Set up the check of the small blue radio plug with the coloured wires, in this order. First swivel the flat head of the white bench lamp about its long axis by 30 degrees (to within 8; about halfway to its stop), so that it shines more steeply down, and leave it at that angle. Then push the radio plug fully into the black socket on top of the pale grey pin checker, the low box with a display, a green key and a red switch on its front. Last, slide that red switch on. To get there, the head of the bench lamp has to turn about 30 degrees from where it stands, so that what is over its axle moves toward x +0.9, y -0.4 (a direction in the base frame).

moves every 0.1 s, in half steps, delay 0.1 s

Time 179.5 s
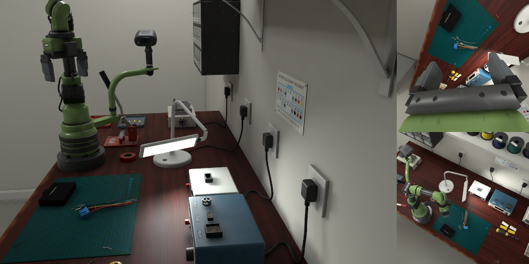C518 R404538503500600500564500577094

hold
R512510501496496505500
R529528501489488515500
R556554504477476525500
R581578507464464536500
R602594509455456539500
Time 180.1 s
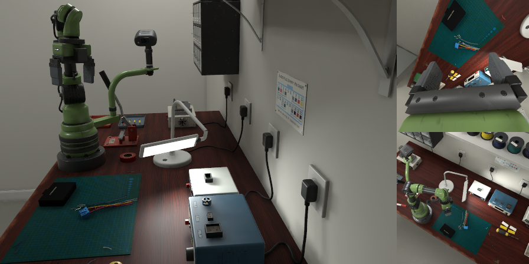C518 R410544504491599492557512581094

R611602511449450537500
R612606512447448533500
R614608513446446530500
R613610515447444526500
R613612518449440520500
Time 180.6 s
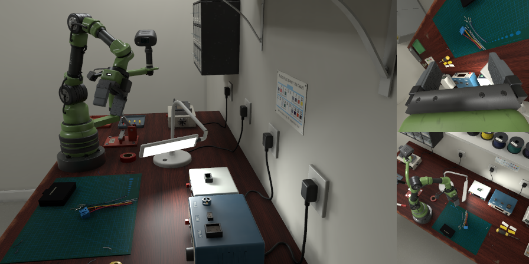C518 R433566506476583449517555582094

R613612515448436514500
R616610510447434509500
R609598503452440505500
R593578498460450501500
R565552495472466497500
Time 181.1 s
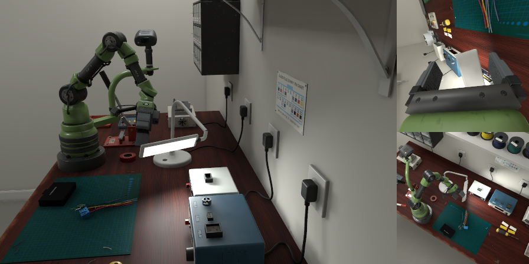C518 R456588509500555417480582554094

R535526496
hold
hold
hold
hold
hold
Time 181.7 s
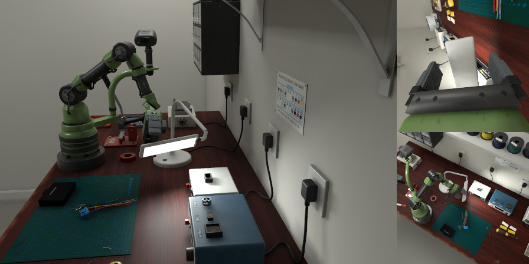C518 R462593508510547412476587544094

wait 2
R499506487500500500489
R500512473500500500479
R501518461
R502520460498500499496
R502518467
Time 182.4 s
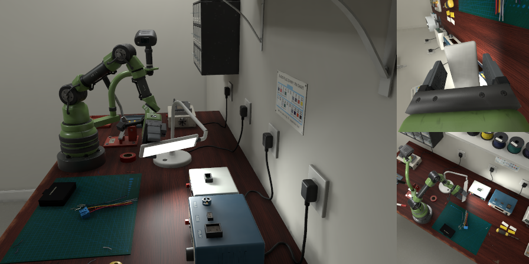C518 R462595504510547412476587544070

R503514475
hold
R502504494
hold
R500500500500500500460
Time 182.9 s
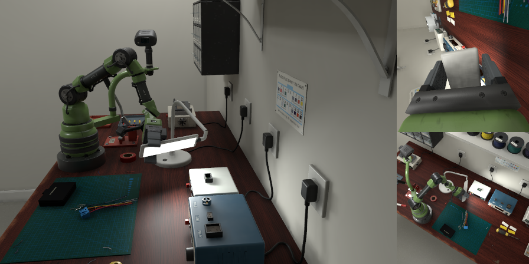C518 R463597500510547412476587543070

R500498500500500500460
R500498500500500500460
R500498500500500500490
R500498500500500500490
R500498500500500500490
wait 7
R502498501
hold
hold
hold
R499498502506502505500
R498500503514502508500
R498502503527502514500
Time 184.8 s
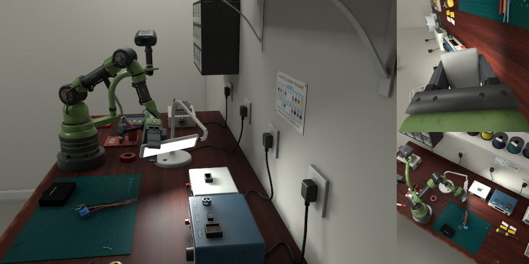C518 R463597500511547412476587543056

R496506505538502520500
R496506505542500523500
R495504506544500524500
R495504506544500524500
R495504506542500523500
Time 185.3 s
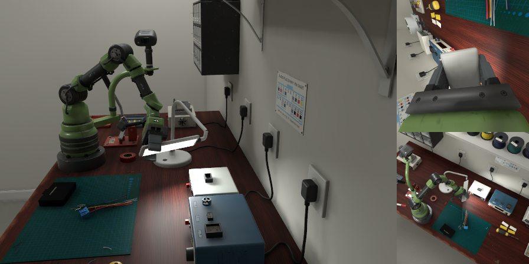C518 R463598500503565424466572560056

R496504505538500520500
R496502505531500515500
R496500505520500510500
hold
hold
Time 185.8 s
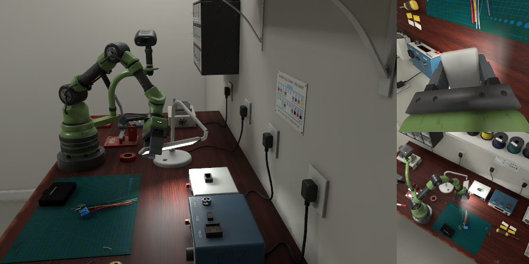C518 R462599501494580441458552574056

hold
R499498502505500504528
hold
hold
hold
